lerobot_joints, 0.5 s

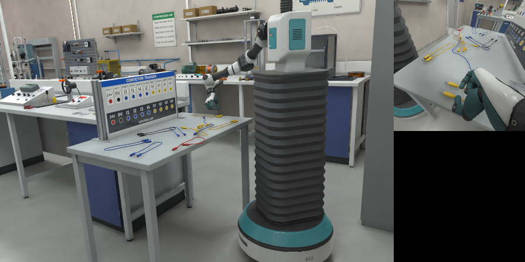R joints 0 56 56 105 -87 -71, 242 -504 822, -33 36 -87, 74 68 0, 8, tips 18 30 107, 18 64 108, 6 44 75, -10 40 66, -21 39 60. Torso joints 432. Base. Camera 910 1664 1256, -22 -94 -25, -97 24 -6
{"j1.pos": -0.4, "j2.pos": 56.1, "j3.pos": 55.9, "j4.pos": 105.0, "j5.pos": -87.0, "j6.pos": -70.9, "grip.pos": 9, "thumb_x.pos": 17.6, "thumb_y.pos": 30.3, "thumb_z.pos": 106.8, "index_x.pos": 17.8, "index_y.pos": 63.7, "index_z.pos": 107.9, "middle_x.pos": 6.3, "middle_y.pos": 43.5, "middle_z.pos": 74.8, "ring_x.pos": -9.8, "ring_y.pos": 40.2, "ring_z.pos": 66.5, "little_x.pos": -20.9, "little_y.pos": 39.2, "little_z.pos": 59.6, "t1.pos": 431.9, "forward.pos": 0.0, "left.pos": 0.0, "turn_left.pos": 0.0}

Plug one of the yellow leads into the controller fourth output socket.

{"j1.pos": 0.5, "j2.pos": 51.9, "j3.pos": 51.9, "j4.pos": 101.1, "j5.pos": -86.4, "j6.pos": -75.2, "grip.pos": 9, "thumb_x.pos": 17.6, "thumb_y.pos": 30.3, "thumb_z.pos": 106.8, "index_x.pos": 17.7, "index_y.pos": 63.7, "index_z.pos": 107.6, "middle_x.pos": 6.3, "middle_y.pos": 43.4, "middle_z.pos": 74.5, "ring_x.pos": -9.8, "ring_y.pos": 40.3, "ring_z.pos": 66.7, "little_x.pos": -20.6, "little_y.pos": 39.2, "little_z.pos": 59.1, "t1.pos": 431.9, "forward.pos": 0.2, "left.pos": 0.2, "turn_left.pos": 0.0}
